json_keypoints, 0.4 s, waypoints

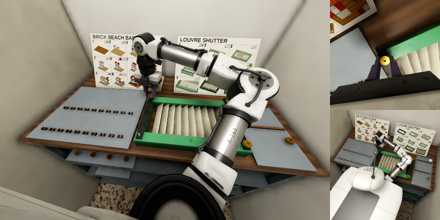R 666 189 893, 0 0 -100, -10 -100 0, 25. Base. Camera 248 18 1241, 68 16 -72, 22 -97 0
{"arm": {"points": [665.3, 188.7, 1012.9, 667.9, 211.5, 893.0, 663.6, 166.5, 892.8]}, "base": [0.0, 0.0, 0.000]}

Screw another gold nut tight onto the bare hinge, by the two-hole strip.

{"arm": {"points": [666.0, 188.2, 1012.6, 681.9, 196.8, 892.7, 651.2, 179.5, 892.5]}, "base": [-0.1, -0.6, 0.000]}
